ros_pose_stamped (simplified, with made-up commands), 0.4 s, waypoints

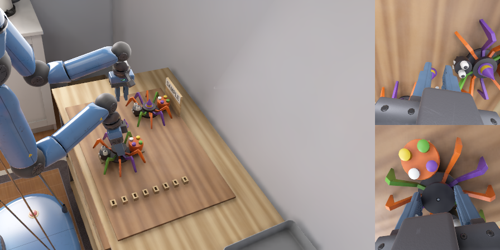R 447 -65 60, 20 -4 -98, -22 -98 -1, 58. L 534 155 112, 0 0 -100, 100 -9 0, 23. Camera 117 -1018 1119, 40 62 -67, 88 -45 12
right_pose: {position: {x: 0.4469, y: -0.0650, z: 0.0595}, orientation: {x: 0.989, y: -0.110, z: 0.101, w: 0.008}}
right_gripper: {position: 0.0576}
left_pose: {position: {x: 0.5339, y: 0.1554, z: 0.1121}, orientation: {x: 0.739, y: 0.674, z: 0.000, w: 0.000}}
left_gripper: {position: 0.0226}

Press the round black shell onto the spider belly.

right_pose: {position: {x: 0.4471, y: -0.0649, z: 0.0481}, orientation: {x: 0.989, y: -0.105, z: 0.100, w: 0.009}}
right_gripper: {position: 0.0726}
left_pose: {position: {x: 0.5333, y: 0.1553, z: 0.1123}, orientation: {x: 0.739, y: 0.674, z: -0.003, w: 0.001}}
